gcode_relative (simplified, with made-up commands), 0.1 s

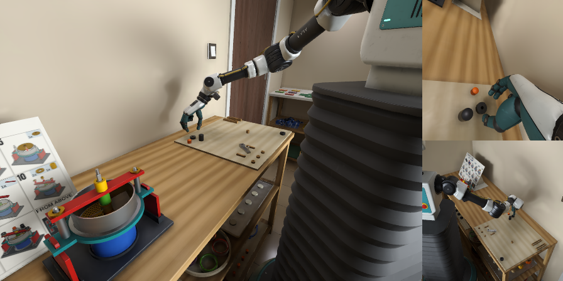R 349 -610 67, 0 0 -100, 100 9 0, 41, tips 15 19 124, 23 75 126, 6 75 126, -10 40 66, -22 39 59. Base. Camera 554 303 425, -29 -86 -41, -95 31 2

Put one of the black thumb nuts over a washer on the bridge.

G91 G1 X1.0 Y0.4 Z-9.1 A-0.4 B-0.1 C0.0 S41.6
